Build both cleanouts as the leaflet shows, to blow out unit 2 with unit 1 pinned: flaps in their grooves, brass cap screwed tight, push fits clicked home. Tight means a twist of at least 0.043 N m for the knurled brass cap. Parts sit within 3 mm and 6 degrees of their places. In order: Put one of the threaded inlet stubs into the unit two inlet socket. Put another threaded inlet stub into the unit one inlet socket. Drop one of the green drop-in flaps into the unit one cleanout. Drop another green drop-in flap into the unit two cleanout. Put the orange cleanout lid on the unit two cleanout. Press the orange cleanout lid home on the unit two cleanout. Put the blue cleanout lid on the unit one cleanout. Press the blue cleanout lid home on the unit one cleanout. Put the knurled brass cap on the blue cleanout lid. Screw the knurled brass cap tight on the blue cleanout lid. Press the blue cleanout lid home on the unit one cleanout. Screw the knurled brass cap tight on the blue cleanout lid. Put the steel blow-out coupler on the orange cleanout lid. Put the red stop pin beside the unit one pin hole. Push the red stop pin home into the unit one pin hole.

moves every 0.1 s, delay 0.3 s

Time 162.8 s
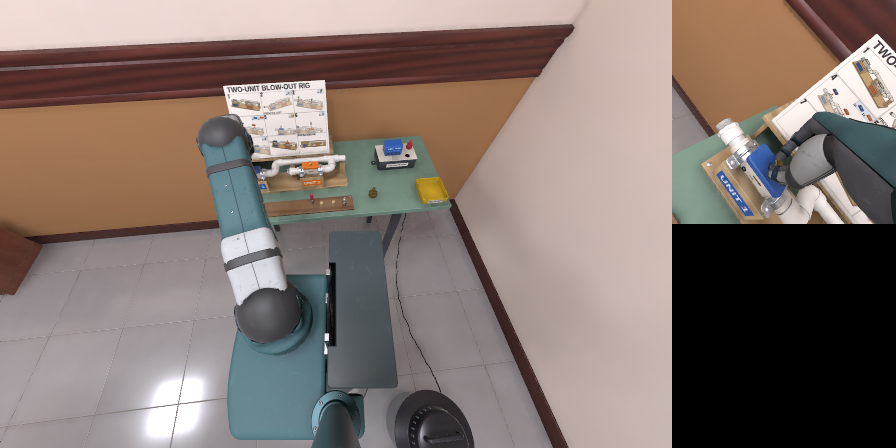C558 R406686440500600500466500594003t515533625i516557625m506544574e443580349 E410558

Rm500500497
Rm500500497
hold
Rm500500497
hold
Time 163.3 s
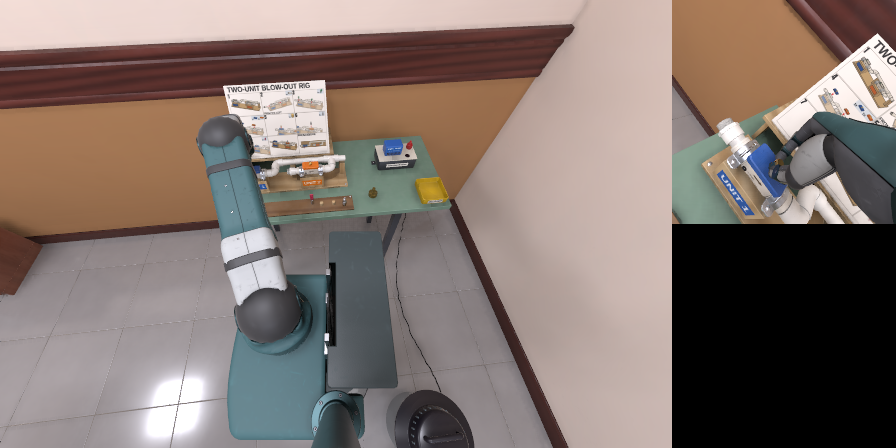C558 R406686440500600500466500594001t515534624i516557625m507544570e443580349 E410558

hold
Rm500500497
hold
hold
hold
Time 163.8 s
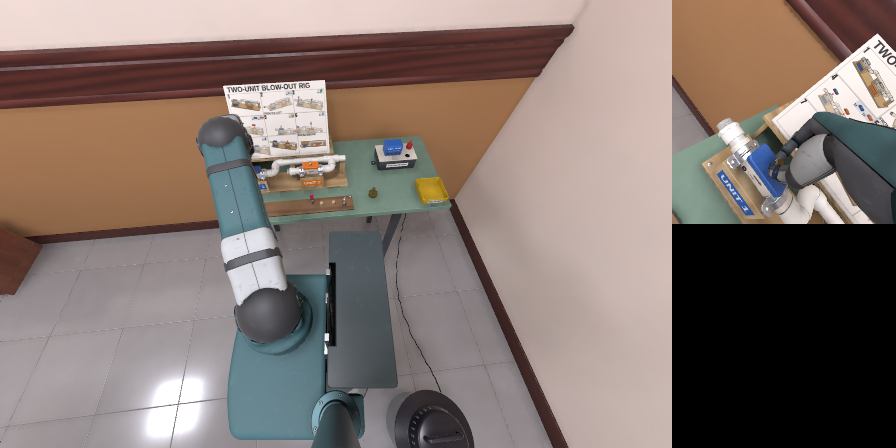C558 R406686440500600500466500594002t515534624i516557625m507544566e443580349 E410558

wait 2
Rt501507498i501493498m500500501
Rt500497500i500503500m500500502
Rt499495500i501505500m500500503
Rt495497500i504504500m500500503
Rt492501500i508500500
Rt490505500i510496500m500500502
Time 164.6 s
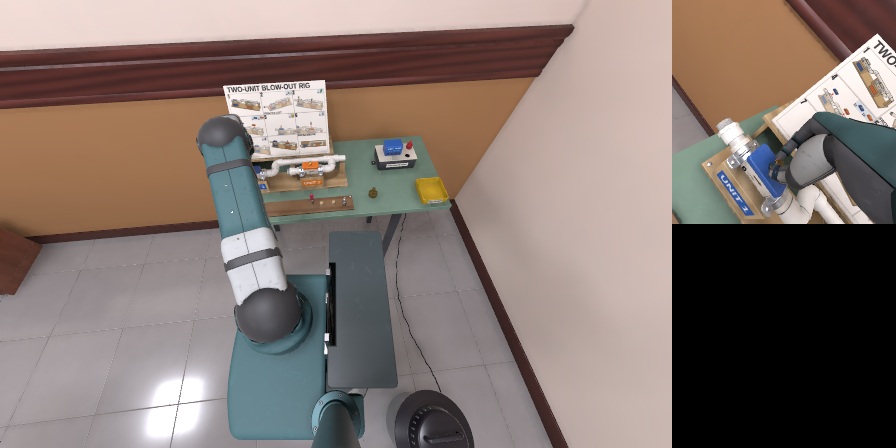C558 R406686440500600500466500594003t514533625i516557625m507544564e443580349 E410558

Rt492507500i507494500
Rt499507499i502493499m500500502
Rt505509499i496490498
Rt509511499i494489497
